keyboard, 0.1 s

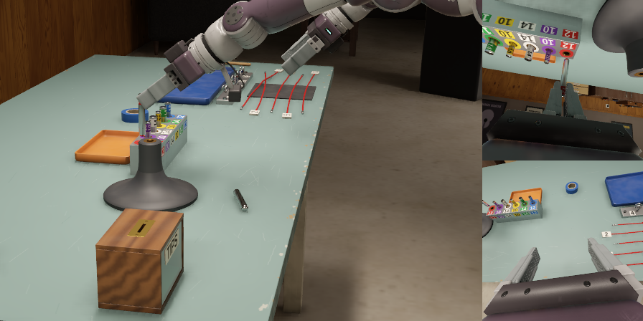R 109 318 1645, -71 70 4, 5 0 100, 94. L -161 334 1363, -77 62 14, -18 0 -98, 11. Camera 1296, 1 31 95, 100 -2 0

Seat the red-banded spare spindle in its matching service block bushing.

L> f1 w1 x11
